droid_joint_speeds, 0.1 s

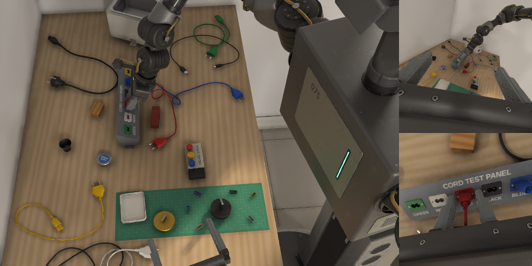R joints 70 77 -112 103 -28 -27 -61, 441 -547 63, 40 -11 -91, -24 -97 1, 34. L joints 36 40 -32 120 -46 17 -117, 450 66 367, 4 -100 -7, -100 -4 2, 110. Torso joints 889. Camera 540 442 1263, -18 -55 -82, -95 31 0

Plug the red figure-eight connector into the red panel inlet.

[-0.08, 0.08, -0.01, 0.05, 0.25, 0.00, -0.08, 0.69, 0.00, 0.00, 0.00, 0.01, 0.00, 0.00, 0.00, 0.00, 0.000]
